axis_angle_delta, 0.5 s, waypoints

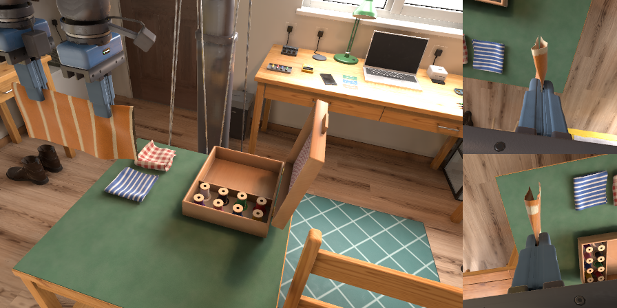R 725 -92 1182, 0 0 -100, -100 0 0, 2. L 727 50 1182, 0 0 -100, 100 1 0, 2. Base. Camera 1122 377 1465, -77 -17 -62, -28 96 8

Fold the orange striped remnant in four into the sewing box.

right position: -2.5 0.0 -3.8; rotation: 0.66 0.32 -0.68 0.5; gripper: 0.4
left position: -2.8 0.0 -3.7; rotation: 0.48 0.80 -0.36 0.5; gripper: 0.4
base: 0.0 0.0 0.0
